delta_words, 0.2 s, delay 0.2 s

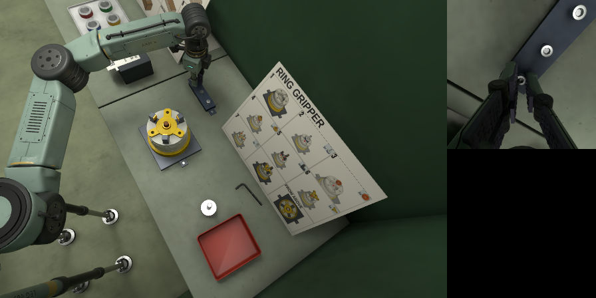R -21 720 530, 0 100 0, -36 0 -93, 9. Base. Camera 760, 10 93 35, 99 -11 0

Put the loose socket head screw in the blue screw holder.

R right 0 open 21 B500500500
